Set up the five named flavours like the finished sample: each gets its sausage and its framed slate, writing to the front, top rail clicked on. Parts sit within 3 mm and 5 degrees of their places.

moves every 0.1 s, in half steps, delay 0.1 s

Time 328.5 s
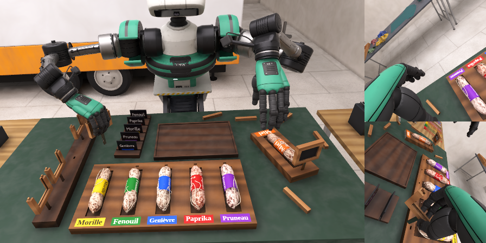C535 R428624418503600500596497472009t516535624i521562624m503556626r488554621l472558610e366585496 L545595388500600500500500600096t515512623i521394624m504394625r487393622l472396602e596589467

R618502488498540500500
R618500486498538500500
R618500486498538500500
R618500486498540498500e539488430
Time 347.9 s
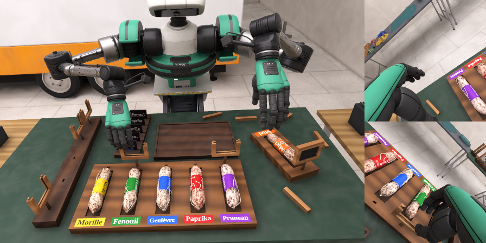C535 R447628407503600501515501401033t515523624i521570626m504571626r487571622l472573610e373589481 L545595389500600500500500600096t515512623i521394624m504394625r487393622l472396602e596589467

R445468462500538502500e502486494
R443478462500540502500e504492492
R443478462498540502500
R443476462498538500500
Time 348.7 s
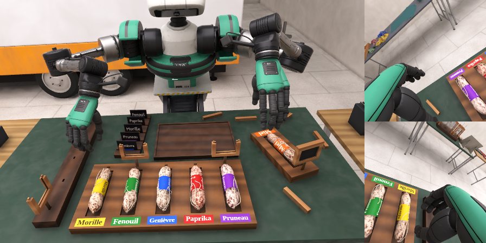C535 R424618391502600500462501407034t515522624i521571626m504572626r487572622l472574610e376586477 L545595389500600500500500600096t515512623i521394624m504394625r487393622l472396602e596589467

R443482462500540502500
R447488462498538502500
R447494464498538502500
R447500466500540500500e519490479
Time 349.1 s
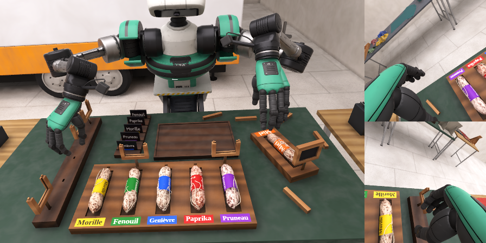C535 R413616383501600500439500421034t515522624i521571626m504572626r487572622l472574610e379585472 L545595388500600500500500600096t515512623i521394624m504394625r487393622l472396602e596589467

R449504466500540500500
R449508466498540502500
R451518466500538502500
R453524468500540502500
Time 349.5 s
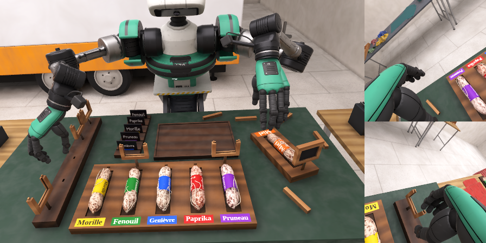C535 R403618376501600500419501441034t515522624i521571626m504572626r487572622l472574610e385584467 L545595389500600500500500600096t515512623i521394624m504394625r487393622l472396602e596589467

R455530468500540502500
R455536470498540502500
R457538472500538500500
R463536475500532500500
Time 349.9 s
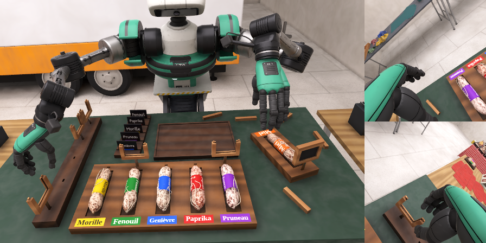C535 R393625370501600500406501465034t515522624i521571626m504572626r487572622l472574610e392586461 L545595388500600500500500600096t515512623i521394624m504394625r487393622l472396602e596589467

R473530481500524502500
R484518491498514502500
hold
R500498500
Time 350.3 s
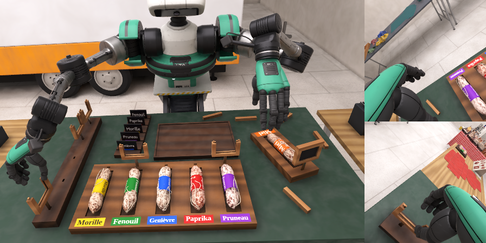C535 R390629367500600500403500476034t515522624i521571626m504572626r487572622l472574610e397587458 L545595388500600500500500600096t515512623i521394624m504394625r487393622l472396602e596589467

hold
hold
R494516498500498494500t500502500i500499500m500499500r500496500l500496500
R490534496502496490500t500508498i500496499m500498499
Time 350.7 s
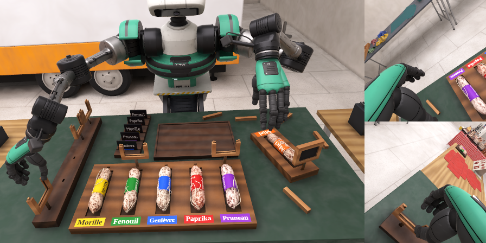C535 R390630367501600500403501476034t515522624i521571626m504571626r487571622l472573610e397587458 L545595388500600500500500600096t515512623i521394624m504394625r487393622l472396602e596589467

R490558498502496492500t500503500i500497500m500497500r500498500l500499500
R498568498t500504499i500498499r500499500l500499500
R502568500t501512497i500494499m500497499
R504554500t500501500i500499500m500499500e502516500
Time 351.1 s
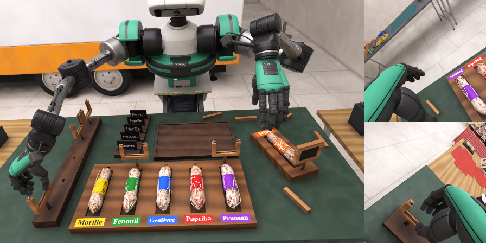C535 R389643367505600501404505474022t516530623i521566624m504568625r487568621l472570610e397592458 L545595388500600500500500600096t515512623i521394624m504394625r487393622l472396602e596589467

R504540500t500506499i500496500m500497499
R500530500t499493502i500502501m500500501
R500518500
hold
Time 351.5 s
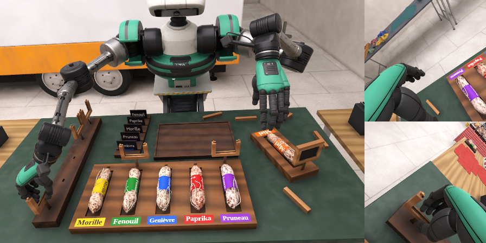C535 R389650367505600501404505474023t515529624i521566625m504567626r487568621l472570610e397594458 L545595388500600500500500600096t515512623i521394624m504394625r487393622l472396602e596589467

hold
Rt500502500i500497500m500496500r500497500l500497500
Rt500505500i500495500m500494500r500495500l500494500
R500500502i500495500m500494499r500495500l500494499
Rt500504500i500495500m500494499r500495500l501494499
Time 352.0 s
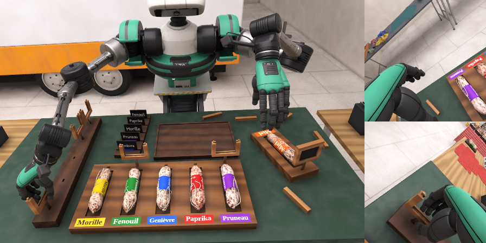C535 R389650367505600501404505474018t515530624i521563625m504563626r487564622l472566610e397594458 L545595388500600500500500600096t515512623i521394624m504394625r487393622l472396602e596589467

Rt500504500i500495500m500495500r500495500l500494500
R500500500t500504500i500494500m500496500r500495500
Rt500499500i500499500m500495500r500495500l500495500
Rt500505499i500496499m500499500r500493500l501495500
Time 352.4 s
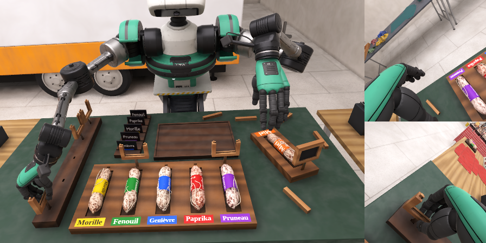C535 R389650367505600501404505474011t515532625i521559626m504558625r487558622l472559609e397594458 L545595389500600500500500600096t515512623i521394624m504394625r487393622l472396602e596589467

Rt501516495i499492497m500498499
R500500500t503525490i499488495m500496497l500498500
Rt503526489i499486494m500494496r501496498
Rt502525490i500484494m500493497r501495498l500499500
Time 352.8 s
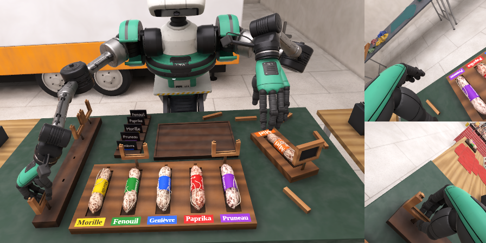C535 R389650367505600501404505474009t516535624i520559626m504557625r487554622l472554609e397594458 L545595388500600500500500600096t515512623i521394624m504394625r487393622l472396602e596589467

hold
Rr500496498
hold
hold
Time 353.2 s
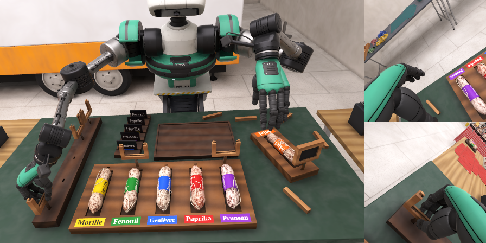C535 R389650367505600501404505474008t517534624i522559626m504556625r487553621l473554609e397594458 L545595388500600500500500600096t515512623i521394624m504394625r487393622l472396602e596589467

R500478500
R500458502
R502444508500494500500
R511446518500486500500t500525490
R523458531500476500500
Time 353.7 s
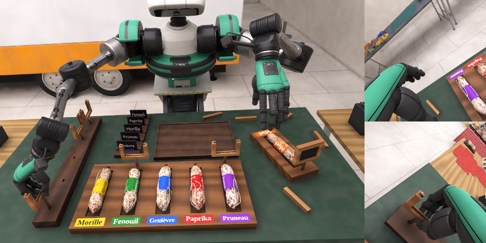C535 R389642367505600501404505471008t517534624i522559626m504556625r487553621l473554609e394591460 L545595388500600500500500600096t515512623i521394624m504394625r487393622l472396602e596589467

R534474541500466500500
R538484549500460502500
R540486549500460502500e448492548
R542484548500460502500t499524490
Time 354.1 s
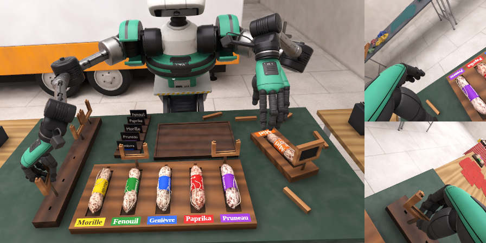C535 R396636376503600501413503450008t516534624i522559626m504556625r487553621l473554609e383591469 L545595388500600500500500600096t515512623i521394624m504394625r487393622l472396602e596589467

R542484548500460500500
R540484549500460500500
R540484549500460500500
R542484548500460500500
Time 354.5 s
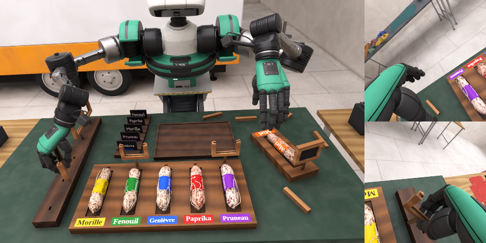C535 R404633385502600501430502428008t516534624i522559626m504556625r487553621l473554609e375589478 L545595388500600500500500600096t515512623i521394624m504394625r487393622l472396602e596589467

R542484546500460500500
R540484547500460500500
R540484547500460500500
R540484549500462500500
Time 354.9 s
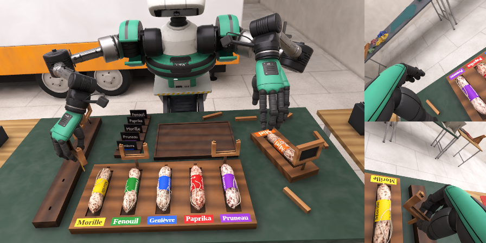C535 R412629395501600500453501412008t516534624i522559626m504556625r487553621l473554609e370589486 L545595388500600500500500600096t515512623i521394624m504394625r487393622l472396602e596589467

R538486547500462500500
R536492543500460500500
R531500537500460500500
R527512531500460500500t498524490i498483493r501496498
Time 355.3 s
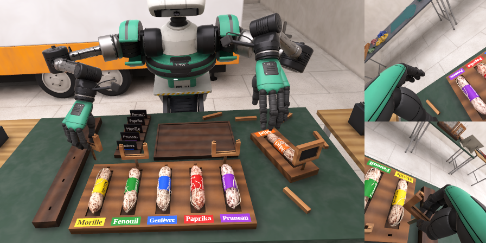C535 R420627404501600500479500402008t516534624i522559626m504556625r487553621l473554609e367588493 L545595389500600500500500600096t515512623i521394624m504394625r487393622l472396602e596589467

R521522525500460500500
R515534519498460500500
R511540514498462498500
R506542508500466498500
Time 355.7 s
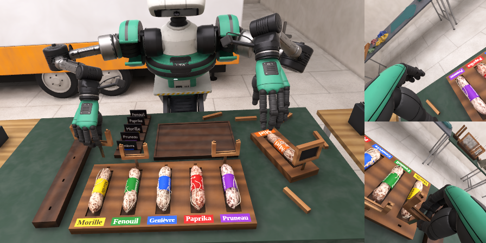C535 R424632409500600499506499400008t515534624i522558626m504556625r487554622l473554609e365588499 L545595388500600500500500600096t515512623i521394624m504394625r487393622l472396602e596589467

R502536502500474500500
R500522500500486500500
hold
hold
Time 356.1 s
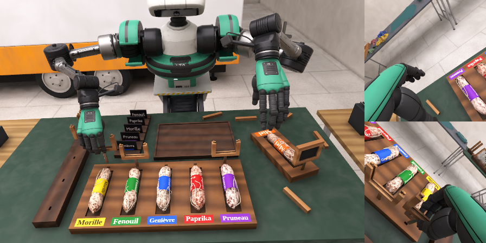C535 R424638409501600499521499402008t515534624i522558626m504556625r487554622l473554609e365589500 L545595388500600500500500600096t515512623i521394624m504394625r487393622l472396602e596589467

hold
hold
R500512498498506500500
R500526496498510500500
R502530498498508500500
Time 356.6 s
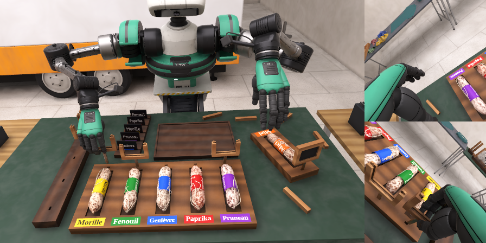C535 R424640409501600498519498402008t515534624i522558626m504556625r487554622l473554609e365589500 L545595388500600500500500600096t515512623i521394624m504394625r487393622l472396602e596589467

R500524498
hold
R500504500
hold
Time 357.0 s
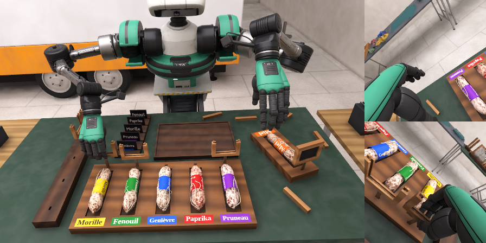C535 R424644409501600498516497401008t515534624i522558626m504556625r487554622l473554609e365590500 L545595389500600500500500600096t515512623i521394624m504394625r487393622l472396602e596589467

hold
R500506500500502500500
R500514500
R500520502
R500518502t499519494i498488496m501495498r501496498
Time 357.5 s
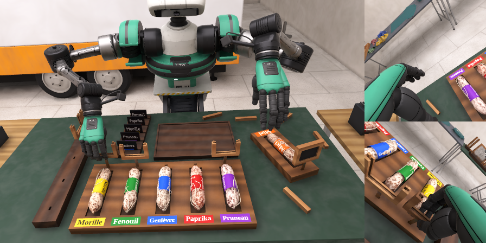C535 R425646409501600498515498401008t515534624i522558626m504556625r487554622l473554609e365591500 L545595388500600500500500600096t515512623i521394624m504394625r487393622l472396602e596589467

R500510500t500507498i499496498m500498499r500499500
R500504500t500499500i500501500m500501500r500501500l500501500
Ri501502500m500502500r500502500l500502500
Rt500499500i501502500m500502500r500502500l500503500
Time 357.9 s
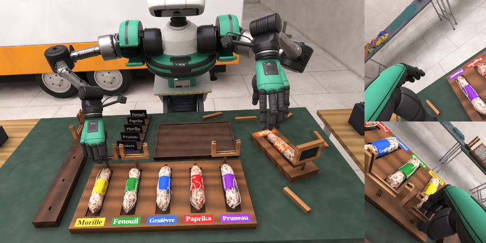C535 R425648409501600498515497401012t515532624i522559626m504557625r487555622l473554609e365591500 L545595389500600500500500600096t515512623i521394624m504394625r487393622l472396602e596589467

R500500500t500498500i500502500m500502500r500503500l500503500
Rt500495500i500506500m500506500r500507500l500507500
Rt500494500i499506500m500507500r500509500l500509500
Rt500497500m500506500r500508500
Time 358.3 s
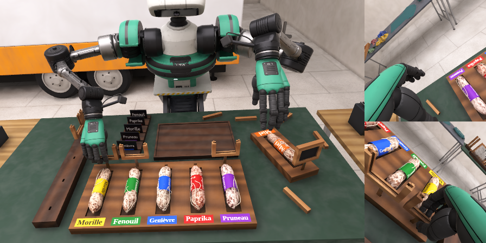C535 R425648409501600498515498401020t515528624i522564626m504562625r487561622l473560609e365591500 L545595388500600500500500600096t515512623i521394624m504394625r487393622l472396602e596589467

Ri499501500l500507500
Rt500501500
hold
hold
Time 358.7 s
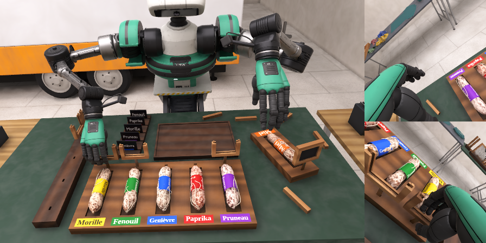C535 R425648409501600498515497401025t515527624i521566626m504566625r487567622l473568609e365591500 L545595388500600500500500600096t515512623i521394624m504394625r487393622l472396602e596589467

R500478500
R500456502
R500432502
R502424502e500480498
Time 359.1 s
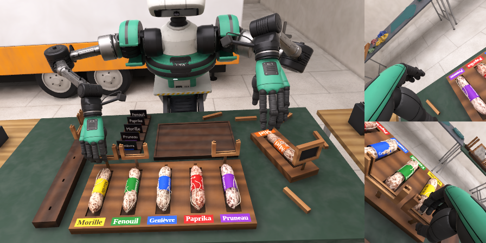C535 R424643409501600498515497401024t515527624i521566626m504566625r487567622l472569609e365590500 L545595388500600500500500600096t515512623i521394624m504394625r487393622l472396602e596589467

R502416502
R500416500
R500426502
R500442500
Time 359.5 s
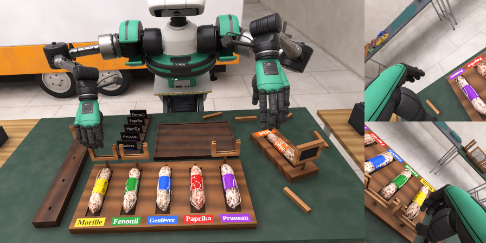C535 R425626409501600497515497401024t515527624i521566626m504566625r487567622l472569609e365586499 L545595388500600500500500600096t515512623i521394624m504394625r487393622l472396602e596589467

R500466502
R500486500
hold
hold
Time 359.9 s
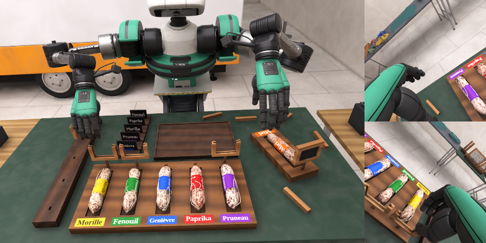C535 R425620409501600497515497401024t515527624i521566626m504566625r487567622l472569609e365586499 L545595388500600500500500600096t515512623i521394624m504394625r487393622l472396602e596589467

B498502496
B494507486
B487515471
B481523456
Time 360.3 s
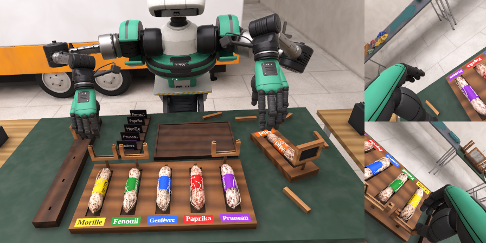C535 R423621411501600498513498401024t515527624i521566626m504566625r487567622l472569609e366586505 L543596388500600500503500600096t515512623i521394624m504394625r487393622l472396602e596589466

B475530443
B471536433
B468540426
B467543422
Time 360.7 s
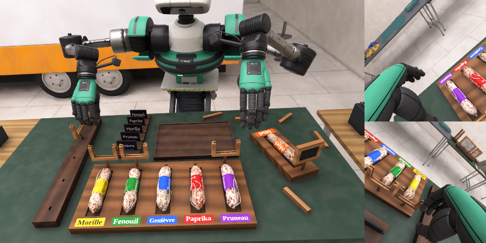C535 R417620434500600497497497400024t515527624i521566626m504566625r487567622l472569609e377586539 L532595392500600500519500598096t515512623i521394624m504394625r487393622l472396602e596589459

B467542421
B469540425
B472536432
B476531443
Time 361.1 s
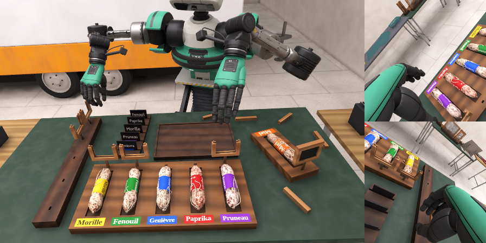C535 R415620465500600497476497403024t515527624i521566626m504566625r487567622l472569609e397586574 L518595399500600500539500592096t515512623i521394624m504394625r487393622l472396602e595589451

B480523455
B487515470
B494507485
hold
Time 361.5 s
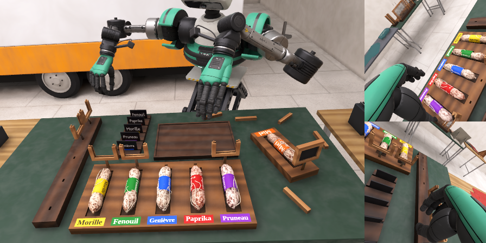C535 R417620481499600497465497407024t515527624i521566626m504566625r487567622l472569609e409586589 L512595404500600500550500587096t515512623i521394624m504394625r487393622l472396602e594589447

hold
hold
hold
hold
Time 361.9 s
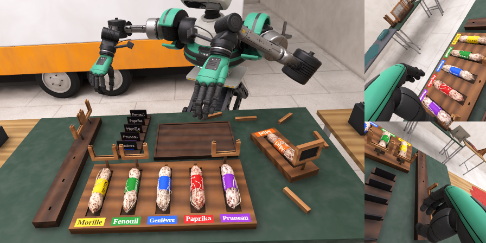C535 R415621481499600498464498407024t515527624i521566626m504566625r487567622l472569609e409586588 L510596403500600500550500587096t515512623i521394624m504394625r487393622l472396602e593589447

R491498501500510500500t500496500i500504500m500504500r500505500l500505500 L514498484
R478500499500520500500t500495500i500505500m500505500 L524500466
R466500498500530500500 L539502445
R460500496500534500500 L550500433500498500500
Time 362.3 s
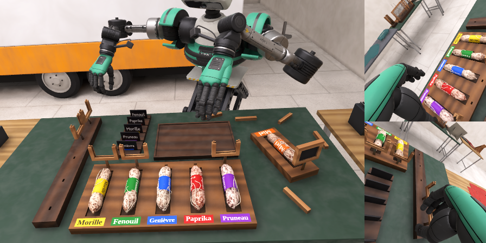C535 R413620481499600498457497410032t515523624i521570626m504570625r487571622l472573609e408586587 L514595399500600500550500587096t515512623i521394624m504394625r487393622l472396602e595589447

R457498499500538500500 L558498426
R457498499502540499500 L556498427
R457498499502540499500 L547500440
R457500499501540502500 L535500455
